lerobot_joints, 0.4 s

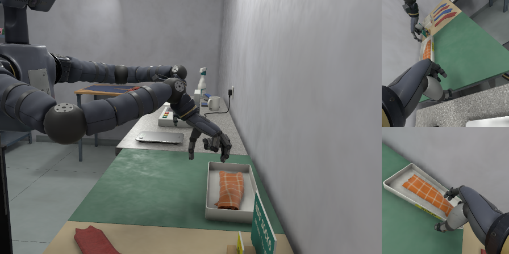R joints 74 28 -66 80 45 -77 48, 691 -144 119, 2 0 -100, 100 -2 2, 78, tips 15 0 124, 24 93 125, 6 94 125, -10 41 65, -22 39 60. L joints 77 56 -72 84 114 -74 -57, 555 263 128, 0 -3 -100, -17 99 -3, 22, tips 15 -21 124, 15 -73 125, 6 -43 74, -10 -40 66, -21 -39 60. Torso joints 704. Base. Camera 675 -1093 435, -4 97 -23, 100 5 5
{"right_j1.pos": 73.9, "right_j2.pos": 28.1, "right_j3.pos": -66.1, "right_j4.pos": 79.8, "right_j5.pos": 44.6, "right_j6.pos": -76.7, "right_j7.pos": 47.7, "right_grip.pos": 81, "right_thumb_x.pos": 14.8, "right_thumb_y.pos": 0.5, "right_thumb_z.pos": 124.5, "right_index_x.pos": 23.8, "right_index_y.pos": 93.3, "right_index_z.pos": 125.3, "right_middle_x.pos": 6.3, "right_middle_y.pos": 93.6, "right_middle_z.pos": 125.3, "right_ring_x.pos": -9.8, "right_ring_y.pos": 40.7, "right_ring_z.pos": 65.4, "right_little_x.pos": -21.6, "right_little_y.pos": 39.4, "right_little_z.pos": 59.6, "left_j1.pos": 77.5, "left_j2.pos": 56.4, "left_j3.pos": -72.0, "left_j4.pos": 83.6, "left_j5.pos": 114.2, "left_j6.pos": -74.4, "left_j7.pos": -57.3, "left_grip.pos": 23, "left_thumb_x.pos": 14.7, "left_thumb_y.pos": -20.9, "left_thumb_z.pos": 124.1, "left_index_x.pos": 15.2, "left_index_y.pos": -72.6, "left_index_z.pos": 125.4, "left_middle_x.pos": 6.1, "left_middle_y.pos": -43.3, "left_middle_z.pos": 74.2, "left_ring_x.pos": -10.1, "left_ring_y.pos": -40.1, "left_ring_z.pos": 66.2, "left_little_x.pos": -21.1, "left_little_y.pos": -39.0, "left_little_z.pos": 59.5, "t1.pos": 704.1, "forward.pos": 0.0, "left.pos": 0.0, "turn_left.pos": 0.0}

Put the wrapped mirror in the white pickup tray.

{"right_j1.pos": 72.9, "right_j2.pos": 34.7, "right_j3.pos": -64.5, "right_j4.pos": 91.8, "right_j5.pos": 46.5, "right_j6.pos": -81.8, "right_j7.pos": 50.9, "right_grip.pos": 82, "right_thumb_x.pos": 14.8, "right_thumb_y.pos": 0.2, "right_thumb_z.pos": 124.5, "right_index_x.pos": 23.6, "right_index_y.pos": 93.4, "right_index_z.pos": 125.1, "right_middle_x.pos": 6.2, "right_middle_y.pos": 93.6, "right_middle_z.pos": 125.3, "right_ring_x.pos": -9.8, "right_ring_y.pos": 40.8, "right_ring_z.pos": 65.0, "right_little_x.pos": -21.4, "right_little_y.pos": 39.5, "right_little_z.pos": 59.7, "left_j1.pos": 77.5, "left_j2.pos": 56.4, "left_j3.pos": -72.1, "left_j4.pos": 83.5, "left_j5.pos": 114.1, "left_j6.pos": -74.4, "left_j7.pos": -57.4, "left_grip.pos": 23, "left_thumb_x.pos": 14.6, "left_thumb_y.pos": -20.8, "left_thumb_z.pos": 124.1, "left_index_x.pos": 15.1, "left_index_y.pos": -71.6, "left_index_z.pos": 125.2, "left_middle_x.pos": 6.0, "left_middle_y.pos": -43.5, "left_middle_z.pos": 73.9, "left_ring_x.pos": -10.2, "left_ring_y.pos": -40.2, "left_ring_z.pos": 66.1, "left_little_x.pos": -20.7, "left_little_y.pos": -38.9, "left_little_z.pos": 59.6, "t1.pos": 704.5, "forward.pos": -0.1, "left.pos": 0.0, "turn_left.pos": 0.0}
